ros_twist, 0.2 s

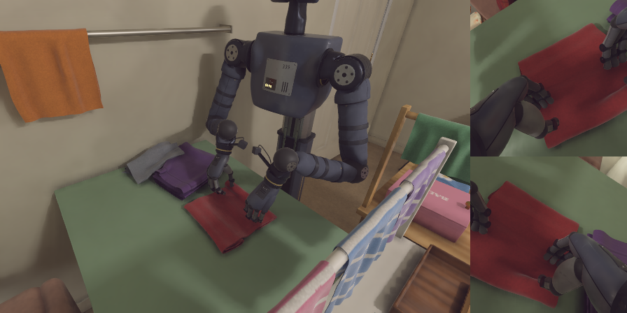R 372 -21 852, -25 26 -93, 94 -16 -30, 29, tips 15 25 124, 21 69 125, 4 69 125, -12 69 122, -27 71 109. L 388 128 851, -33 -16 -93, -94 16 30, 27, tips 15 -26 124, 21 -68 125, 4 -68 125, -12 -69 121, -27 -70 109. Base. Camera 918 458 1441, -66 -54 -53, -64 76 3

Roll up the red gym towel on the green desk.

right_twist: {linear: {x: 0.036, y: 0.006, z: 0.039}, angular: {x: 0.01, y: -0.29, z: -0.01}}
right_gripper: {position: 0.035}
right_thumb: {thumb_x: 0.000, thumb_y: -0.009, thumb_z: 0.000}
right_index: {index_x: 0.000, index_y: 0.014, index_z: 0.000}
right_middle: {middle_x: 0.000, middle_y: 0.015, middle_z: 0.000}
right_ring: {ring_x: 0.000, ring_y: 0.006, ring_z: 0.000}
right_little: {little_x: 0.000, little_y: 0.012, little_z: 0.000}
left_twist: {linear: {x: 0.046, y: -0.017, z: 0.043}, angular: {x: -0.09, y: -0.26, z: 0.02}}
left_gripper: {position: 0.034}
left_thumb: {thumb_x: 0.000, thumb_y: 0.006, thumb_z: 0.000}
left_index: {index_x: 0.000, index_y: -0.017, index_z: 0.000}
left_middle: {middle_x: 0.000, middle_y: -0.013, middle_z: 0.000}
left_ring: {ring_x: 0.000, ring_y: -0.011, ring_z: 0.000}
left_little: {little_x: 0.000, little_y: -0.018, little_z: 0.001}
cmd_vel: {linear: {x: 0.000, y: 0.000}, angular: {z: 0.00}}
